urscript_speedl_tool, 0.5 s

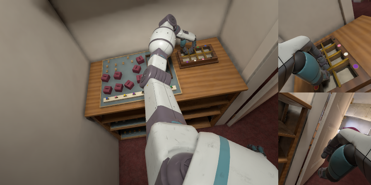R 462 981 150, 18 82 54, 57 -53 62, 30, tips 21 33 154, 30 83 155, 6 83 154. L 217 748 781, 10 99 -12, -100 10 -2, 0, tips 22 -47 152, 30 -67 154, 7 -66 154. Base. Camera 1604, -15 83 53, 98 18 0

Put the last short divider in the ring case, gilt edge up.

speedl(in_tool([0.000, 0.000, 0.000, 0.00, 0.00, 0.00]), a=5) # right
rq_move(191) # right
set_thumb([0.000, 0.000, 0.000]) # right
set_index([0.000, 0.000, 0.000]) # right
set_middle([0.000, 0.000, 0.000]) # right
speedl(in_tool([-0.004, 0.002, 0.022, -0.01, 0.02, 0.00]), a=5) # left
rq_move(255) # left
set_thumb([0.000, 0.000, 0.000]) # left
set_index([0.000, 0.000, 0.000]) # left
set_middle([0.000, 0.000, 0.000]) # left
set_base([0.000, 0.000, 0.000])
